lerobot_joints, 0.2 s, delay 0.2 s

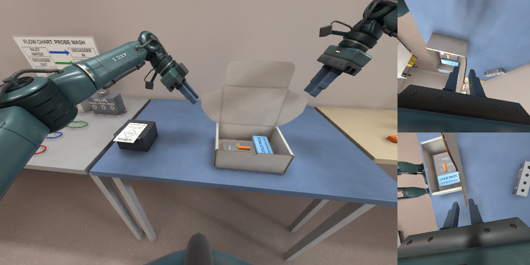R joints 119 43 -109 47 -54 101 -77, 558 -358 1082, 3 37 -93, 99 -10 -1, 23. L joints 99 15 -83 45 -54 84 -63, 598 17 1038, -7 -65 -75, 99 -11 1, 24. Torso joints 308. Base. Head 0 37. Camera 116 0 1250, 80 0 -60, 0 -100 0
{"right_j1.pos": 118.6, "right_j2.pos": 43.2, "right_j3.pos": -108.7, "right_j4.pos": 47.0, "right_j5.pos": -53.7, "right_j6.pos": 101.5, "right_j7.pos": -76.6, "right_grip.pos": 21, "left_j1.pos": 98.6, "left_j2.pos": 14.5, "left_j3.pos": -83.1, "left_j4.pos": 45.2, "left_j5.pos": -53.6, "left_j6.pos": 83.5, "left_j7.pos": -63.4, "left_grip.pos": 22, "t1.pos": 308.1, "forward.pos": 0.0, "left.pos": 0.0, "turn_left.pos": 0.0, "pan.pos": 0.1, "tilt.pos": 37.2}

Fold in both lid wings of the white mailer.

{"right_j1.pos": 116.5, "right_j2.pos": 43.8, "right_j3.pos": -108.4, "right_j4.pos": 50.1, "right_j5.pos": -53.9, "right_j6.pos": 98.1, "right_j7.pos": -75.4, "right_grip.pos": 21, "left_j1.pos": 97.0, "left_j2.pos": 11.9, "left_j3.pos": -83.6, "left_j4.pos": 44.1, "left_j5.pos": -54.4, "left_j6.pos": 81.3, "left_j7.pos": -63.4, "left_grip.pos": 22, "t1.pos": 308.1, "forward.pos": 0.1, "left.pos": -0.1, "turn_left.pos": 0.0, "pan.pos": 0.1, "tilt.pos": 37.2}
